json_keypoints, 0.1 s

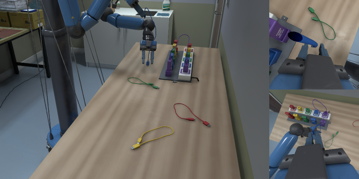R 437 -24 1201, 58 27 -77, 42 -91 0, 12. L 477 -34 929, 11 -57 -81, -96 -27 6, 40. Base. Camera 725 -1372 1478, -21 85 -48, 97 24 0
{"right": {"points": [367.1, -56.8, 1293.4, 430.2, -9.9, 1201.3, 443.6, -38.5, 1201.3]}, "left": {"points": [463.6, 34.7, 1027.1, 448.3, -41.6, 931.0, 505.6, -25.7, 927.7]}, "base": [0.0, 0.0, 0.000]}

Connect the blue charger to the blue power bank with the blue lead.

{"right": {"points": [367.1, -56.9, 1293.4, 432.5, -15.1, 1201.3, 441.2, -33.6, 1201.3]}, "left": {"points": [463.7, 34.7, 1026.8, 467.5, -36.3, 929.6, 486.7, -31.0, 928.5]}, "base": [0.1, 0.0, 0.000]}
